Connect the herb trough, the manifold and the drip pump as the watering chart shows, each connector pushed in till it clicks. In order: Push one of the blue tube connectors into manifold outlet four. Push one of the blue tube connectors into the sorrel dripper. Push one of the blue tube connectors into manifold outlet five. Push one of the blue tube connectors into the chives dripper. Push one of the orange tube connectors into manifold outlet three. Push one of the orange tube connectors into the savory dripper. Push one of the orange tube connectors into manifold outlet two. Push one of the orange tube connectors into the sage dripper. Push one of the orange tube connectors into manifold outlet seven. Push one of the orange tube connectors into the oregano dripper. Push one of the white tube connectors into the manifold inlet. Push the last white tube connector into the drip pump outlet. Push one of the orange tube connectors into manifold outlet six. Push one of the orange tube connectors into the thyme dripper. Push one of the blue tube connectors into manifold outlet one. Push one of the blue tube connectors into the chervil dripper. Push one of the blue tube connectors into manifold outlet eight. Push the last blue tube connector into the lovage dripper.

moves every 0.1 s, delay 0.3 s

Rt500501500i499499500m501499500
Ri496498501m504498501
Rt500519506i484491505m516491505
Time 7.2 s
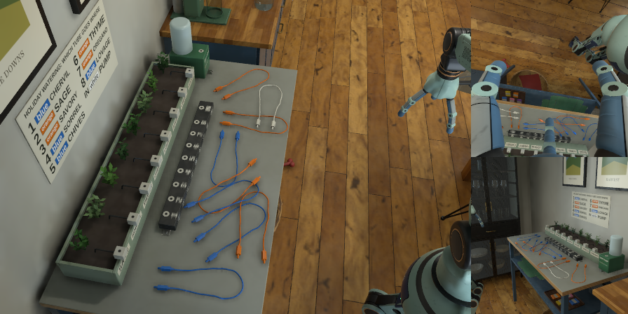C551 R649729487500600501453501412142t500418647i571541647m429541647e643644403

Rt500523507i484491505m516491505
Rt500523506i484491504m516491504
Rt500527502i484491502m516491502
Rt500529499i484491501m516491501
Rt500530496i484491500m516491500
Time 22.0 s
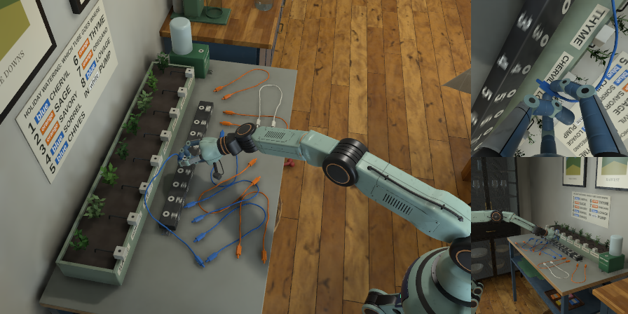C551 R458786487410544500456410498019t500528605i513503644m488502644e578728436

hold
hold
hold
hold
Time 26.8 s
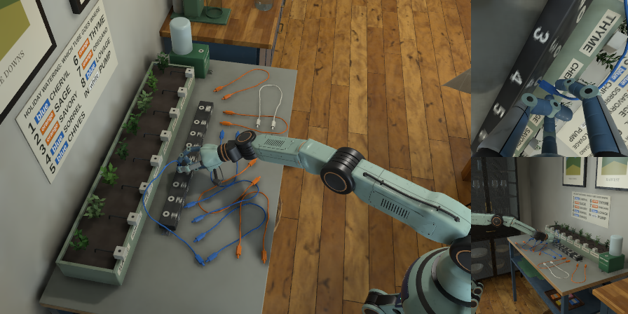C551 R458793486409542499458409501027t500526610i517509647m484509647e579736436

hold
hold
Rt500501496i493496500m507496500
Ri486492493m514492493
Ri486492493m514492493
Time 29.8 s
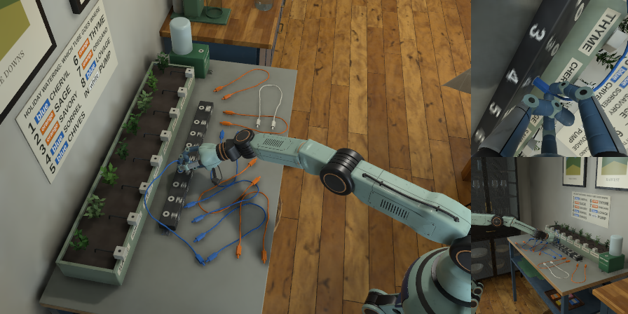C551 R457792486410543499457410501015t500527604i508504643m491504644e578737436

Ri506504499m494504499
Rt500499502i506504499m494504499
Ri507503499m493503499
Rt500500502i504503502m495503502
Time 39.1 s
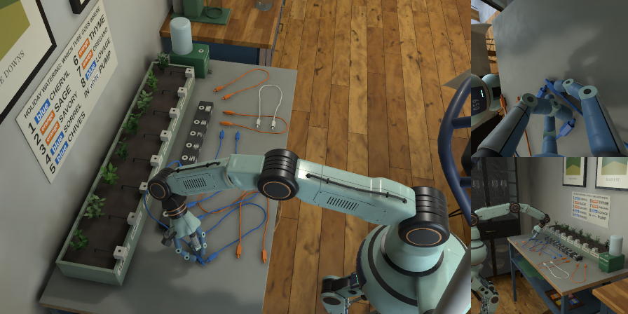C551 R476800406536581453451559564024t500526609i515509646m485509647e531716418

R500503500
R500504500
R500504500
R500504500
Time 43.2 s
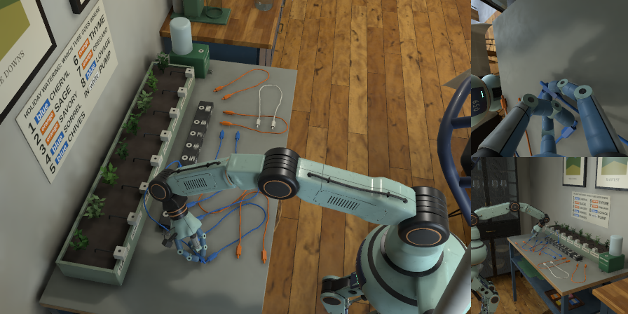C551 R476798405535582454450558565016t500526603i510501644m489502644e532712417

R470475511525495527500
R470477512525495528500
R471478512524495528500
R472479511523496526500
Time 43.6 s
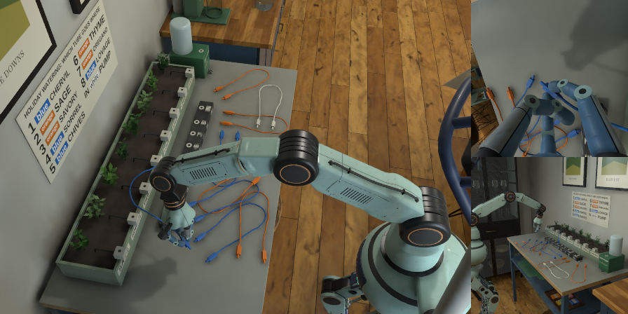C551 R465783410508598480434520573017t500527605i510501644m489502644e540689410

R475482508520496523500
R479486507517497520500
R484489507514498516500
R486491506512498513500
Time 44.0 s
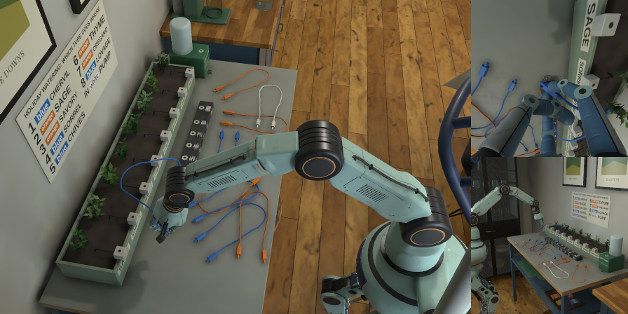C551 R451773416468594514432467566016t500527605i510501644m489502644e548675403

R486492505511498512500
R487493505510498512500
R487494505510498511500
R486495505510498511500
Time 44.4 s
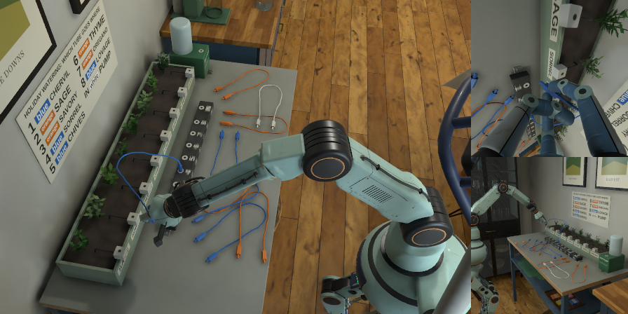C551 R443767419446578531441439553016t500527605i510501644m489502644e550672400

R483498507510498512500
R480503508510498512500
R482509507507498508500
R488514506
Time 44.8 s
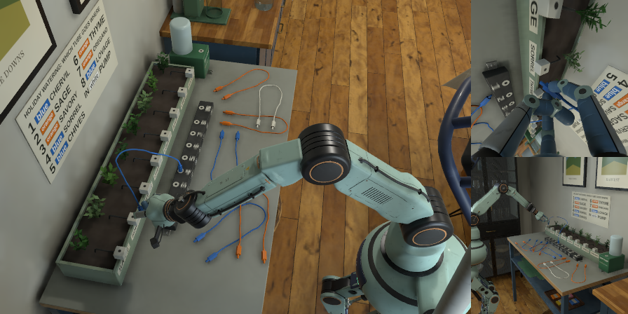C551 R437764422433563539451423541016t500527605i510501644m489502644e549674399

R494510504
hold
hold
hold
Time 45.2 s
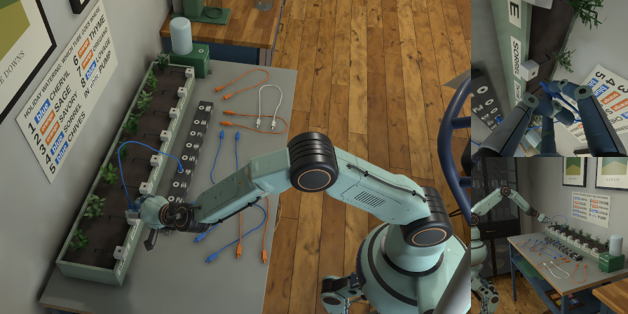C551 R430767425426552543459415532016t500527604i510501644m489502644e544681399

hold
hold
R500502500500500501500
R499504500
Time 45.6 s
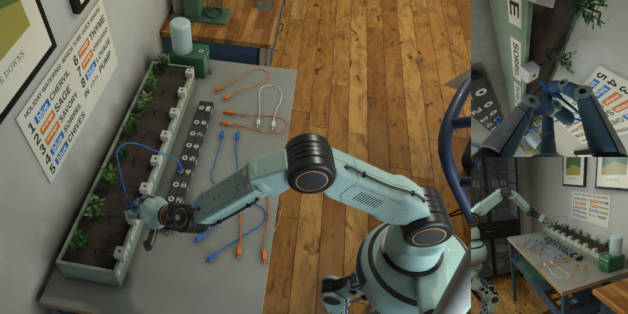C551 R429768425426551543459414532016t500527605i510501644m489502644e543682399

R499505500500500501500
R499505500
R499506500500500501500
R499506500
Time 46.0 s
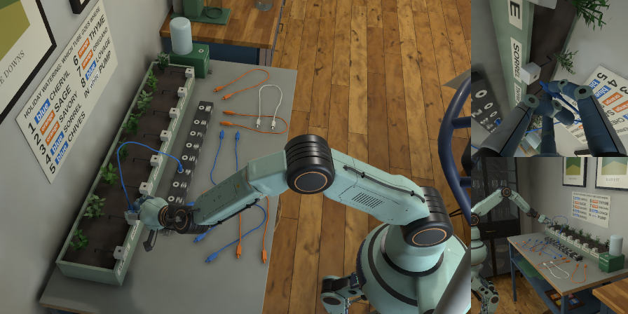C551 R429769425425551543460414532016t500527604i510501644m489502644e543682399

R500506499
R500505499
R500505500
R500504500
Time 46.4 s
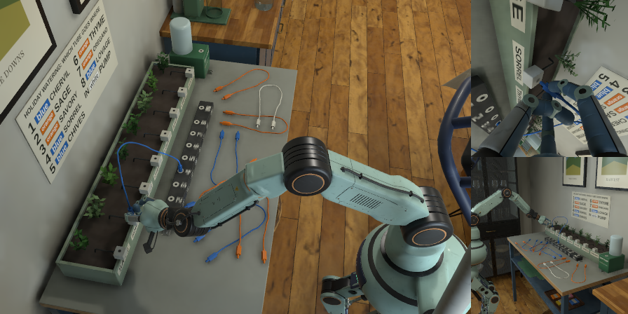C551 R429771425425550543461414532016t500527605i510501644m489502644e542684399

R501503500
R501503499
R500503499
R500504500
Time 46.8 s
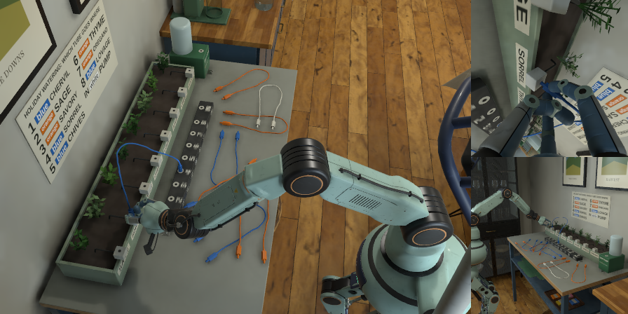C551 R429773425425550543461414532016t500527605i510501644m489503644e541685399

R500504501
R500504501
R500504501
R499504501
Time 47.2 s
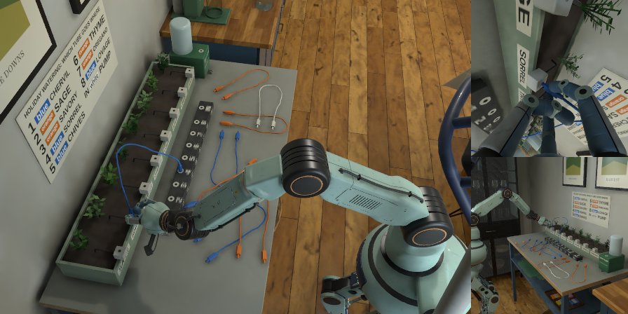C551 R429774425425550543461413532017t500527604i510502644m489504644e541686399

hold
hold
hold
hold
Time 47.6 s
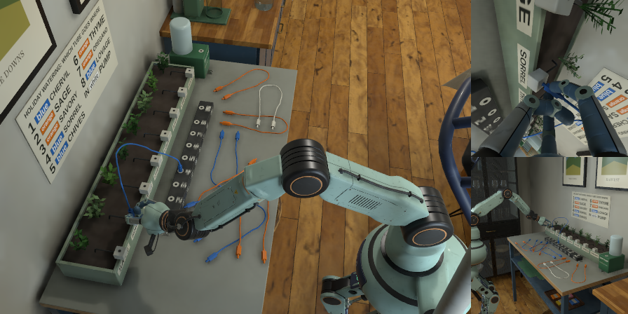C551 R429774425425549543462413532017t500527605i511503644m489504644e541686399

hold
R500503500499500500500
R500503501498500501500
R500502501498500502500
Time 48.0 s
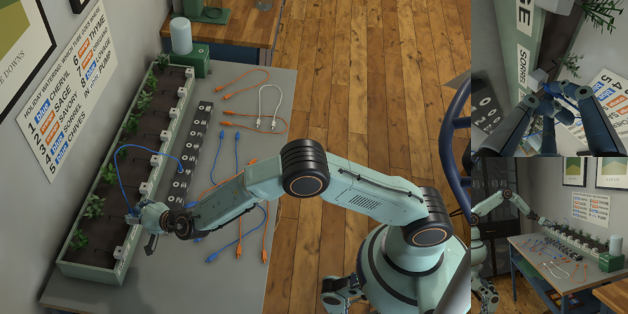C551 R429774425425549543462413532017t500527604i511503644m489504644e541686399

R501502500499500502500
hold
R501503499
R501504499
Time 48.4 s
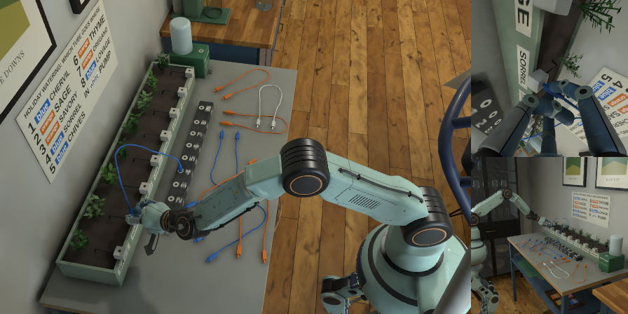C551 R429774425424549542463413534017t500527605i511502644m489504644e541686399

R501505499
R500505500
R499506501
R498506503
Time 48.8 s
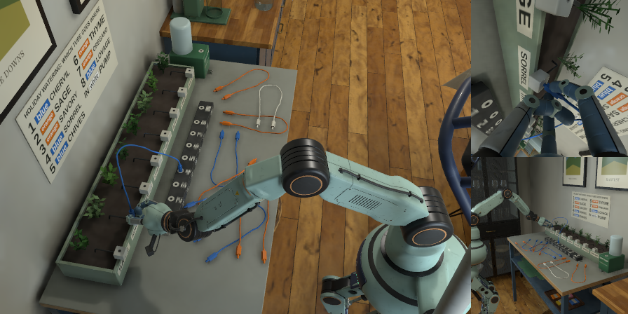C551 R429775424423548542464413534017t500527605i511503645m489505644e541686399

R499506503
R499506501
hold
hold
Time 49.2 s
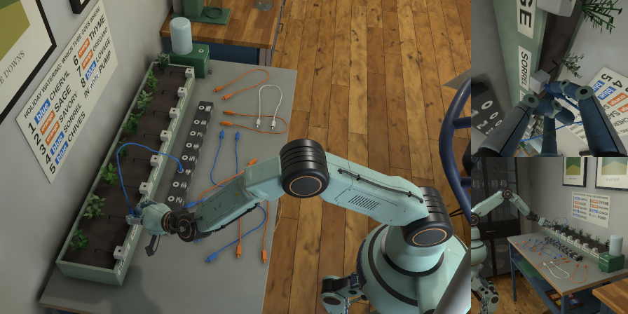C551 R429775425423548542464413534018t500527604i511504645m489506644e540686399

hold
hold
hold
hold
